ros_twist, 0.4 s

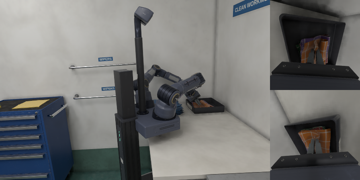R 630 130 876, 57 -13 -81, -68 49 -55, 3. L 691 241 875, 50 -26 -82, 72 -40 57, 7. Base. Camera -562 -1130 1420, 38 90 -22, 91 -41 -7

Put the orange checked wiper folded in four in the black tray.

right_twist: {linear: {x: -0.021, y: 0.010, z: -0.026}, angular: {x: 0.04, y: 0.07, z: 0.02}}
right_gripper: {position: 0.002}
left_twist: {linear: {x: -0.021, y: 0.011, z: -0.027}, angular: {x: 0.05, y: 0.07, z: 0.00}}
left_gripper: {position: 0.004}
cmd_vel: {linear: {x: 0.000, y: 0.000}, angular: {z: 0.000}}
